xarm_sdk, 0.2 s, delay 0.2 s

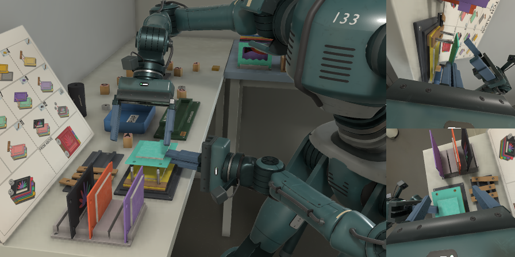R 436 -144 112, 35 45 -82, 79 -61 1, 100. L 372 -126 61, 65 -76 0, -2 -2 100, 2. Base. Camera 753 637 517, -45 -79 -42, -87 48 2
right.set_servo_cartesian([435.9, -144.3, 112.1, 179.6, -34.6, 52.5])
right.set_gripper_position(776)
left.set_servo_cartesian([372.5, -126.2, 60.5, 90.1, -1.9, 40.4])
left.set_gripper_position(16)
base.move(0.0, 0.0, 0.0)

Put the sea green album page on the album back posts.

right.set_servo_cartesian([478.6, -196.1, 83.7, 179.7, -34.5, 54.5])
left.set_servo_cartesian([379.2, -123.0, 55.3, 90.5, -1.8, 40.8])
left.set_gripper_position(4)
base.move(-0.1, 0.0, 0.0)
